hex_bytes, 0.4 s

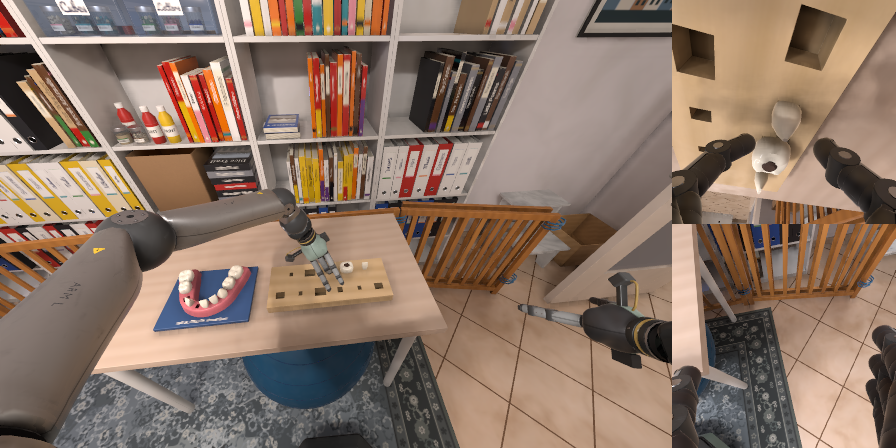R 505 481 255, 9 73 67, 100 -5 -8, 126, tips 0 -75 145, 23 74 147, 0 74 147, -23 74 147. L -30 621 505, 37 92 11, -30 1 95, 44, tips 0 32 145, 23 -100 132, 0 -30 147, -23 -102 129. Base. Camera 1442, 0 66 75, 100 0 0

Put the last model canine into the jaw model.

80080080080080080000080080080080080080080080080080080080087B7FB904800800800C478007A7801800800800800853800800800800800800800
